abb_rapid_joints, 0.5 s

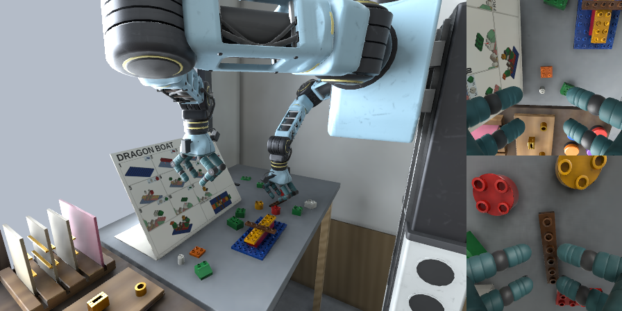R joints 76 39 -124 114 -120 62 -73, 316 -158 16, -3 -8 -100, 94 -33 0, 22, tips 19 -19 109, 19 19 109, -19 19 109, -19 -19 109. L joints 95 59 -109 121 -96 76 -116, 399 209 191, 0 0 -100, -100 -2 0, 38, tips 19 27 112, 19 -27 112, -19 -27 112, -19 27 112. Torso joints 757. Base. Camera 11 646 421, 52 -81 -26, -84 -54 0
T_ROB_R: MoveAbsJ [75.6,38.6,-124.1,113.5,-120.4,61.9,-73.4], vmax, fine, tool0;
T_ROB_R: g_MoveTo 21.6;
T_ROB_R: Set_thumb [18.6,-18.8,108.8];
T_ROB_R: Set_index [18.6,19.1,108.6];
T_ROB_R: Set_middle [-18.6,19.4,109.0];
T_ROB_R: Set_ring [-18.6,-19.0,109.0];
T_ROB_L: MoveAbsJ [94.6,58.6,-108.8,120.8,-95.7,76.1,-116.1], vmax, fine, tool0;
T_ROB_L: g_MoveTo 38.4;
T_ROB_L: Set_thumb [18.5,27.5,111.7];
T_ROB_L: Set_index [18.6,-27.2,112.0];
T_ROB_L: Set_middle [-18.6,-27.0,111.7];
T_ROB_L: Set_ring [-18.6,27.3,111.9];
Set_torso [756.6];
Set_base [0.0,0.0,0.0];

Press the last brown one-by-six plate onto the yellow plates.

T_ROB_R: MoveAbsJ [77.6,44.0,-123.6,118.5,-121.8,59.0,-74.6], vmax, fine, tool0;
T_ROB_R: g_MoveTo 21.7;
T_ROB_R: Set_thumb [18.6,-18.8,108.7];
T_ROB_R: Set_index [18.6,19.0,108.7];
T_ROB_R: Set_middle [-18.6,19.5,109.1];
T_ROB_R: Set_ring [-18.6,-18.6,108.8];
T_ROB_L: MoveAbsJ [94.6,58.6,-108.8,120.8,-95.7,76.1,-116.2], vmax, fine, tool0;
T_ROB_L: g_MoveTo 38.2;
T_ROB_L: Set_thumb [18.5,27.8,111.8];
T_ROB_L: Set_index [18.6,-27.9,112.0];
T_ROB_L: Set_middle [-18.6,-27.2,111.8];
T_ROB_L: Set_ring [-18.6,27.6,112.0];
Set_base [-0.1,0.1,0.0];
